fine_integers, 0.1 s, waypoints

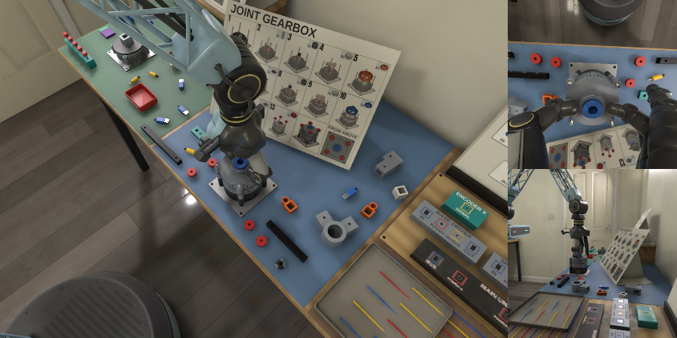R 632 -259 101, 0 1 -100, 21 98 1, 42, tips 0 -33 158, 30 100 174, 0 32 161, -30 94 176. Camera 331 -525 746, 41 31 -86, 58 -82 -2
63226,-25931,10146,-3363,-31176,-173,4155,0,-3304,15797,3035,10031,17442,0,3182,16056,-3034,9439,17584

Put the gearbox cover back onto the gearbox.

63235,-25898,10184,-3286,-31146,32,4411,0,-3503,15795,3034,10114,17401,0,3376,16054,-3034,9450,17575
